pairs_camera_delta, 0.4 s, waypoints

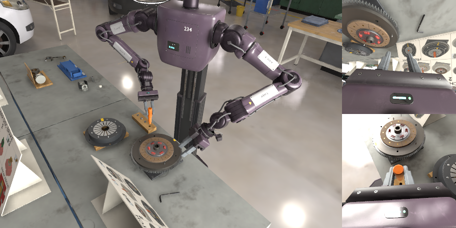R -116 -8 1339, 14 98 -16, -97 10 -22, 23. L 52 156 1057, -70 63 34, 16 61 -78, 44. Base. Camera 951, 5 -79 -61

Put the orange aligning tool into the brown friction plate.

R: position x=+27 y=+27 z=-112 rotation rx=-0.1 ry=+0.0 rz=-0.1 grip=-23 | L: position x=+0 y=+0 z=+0 | base forward=+0 left=+0 turn_left=+0.0
